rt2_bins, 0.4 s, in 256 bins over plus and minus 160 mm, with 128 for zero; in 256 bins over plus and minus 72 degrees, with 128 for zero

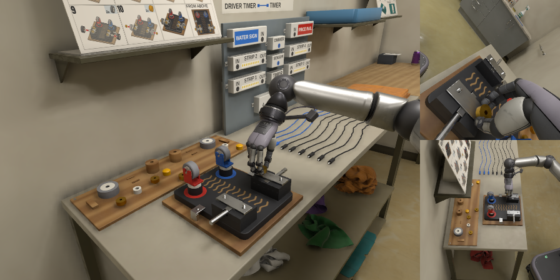R 398 -353 77, 0 -1 -100, 35 94 -1, 18, tips 12 24 104, 19 53 105, 5 55 106, -8 35 48. Base. Camera 247 249 426, 40 -82 -40, -91 -42 -5

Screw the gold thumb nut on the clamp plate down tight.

0 128 129 128 128 128 55 246 128 128 128 128 128 128 128 128 128 128 129 128 128 128 128
